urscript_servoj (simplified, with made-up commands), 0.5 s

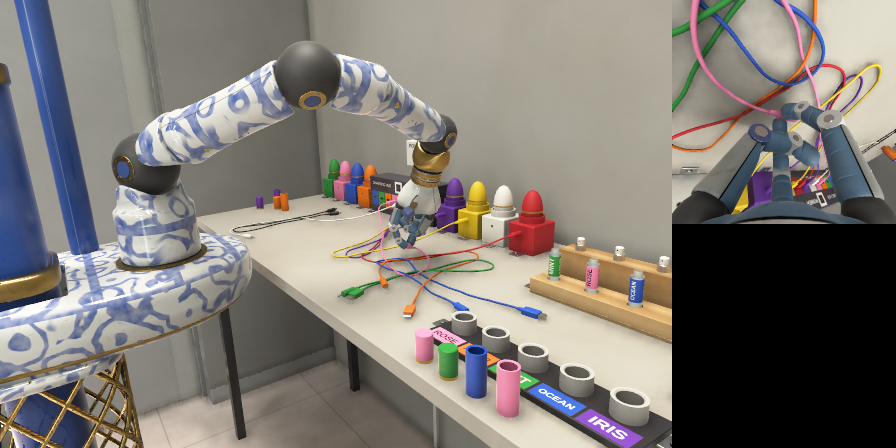R joints 55 65 61 85 -38 65 -89, 551 -95 37, -5 34 -94, -11 93 34, 16, tips 0 29 103, 10 -1 144, -9 0 144. Torso joints 554. Base. Camera -71 -895 360, 47 84 -26, 86 -50 -7
servoj([0.9589, 1.1395, 1.0584, 1.4839, -0.6623, 1.1307, -1.5545])
rq_move(226)
set_thumb([0.000, 0.029, 0.103])
set_index([0.010, -0.001, 0.144])
set_middle([-0.009, 0.000, 0.144])
set_torso([0.554])
set_base([0.000, 0.000, 0.0000])

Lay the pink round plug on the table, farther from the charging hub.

servoj([1.0556, 0.9883, 1.1396, 1.8090, -0.6314, 1.0168, -1.4683])
rq_move(221)
set_index([-0.011, -0.003, 0.132])
set_middle([0.011, -0.005, 0.132])
